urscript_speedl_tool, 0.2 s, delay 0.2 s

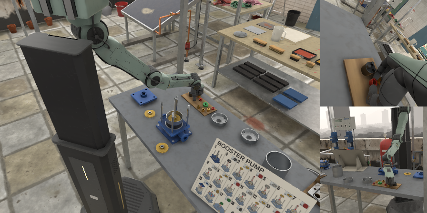R 257 1041 1301, 10 99 -7, 33 3 94, 5, tips 22 38 128, 24 72 130, 8 52 83, -13 49 74. Base. Camera 1049, 0 65 76, 100 0 0

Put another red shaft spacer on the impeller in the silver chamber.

speedl(in_tool([-0.015, -0.006, -0.134, 0.01, 0.01, 0.08]), a=5)
rq_move(255)
set_thumb([0.000, 0.000, 0.000])
set_index([0.000, 0.000, 0.000])
set_middle([0.000, -0.001, -0.006])
set_ring([0.000, -0.001, -0.005])
set_base([0.000, 0.000, 0.00])
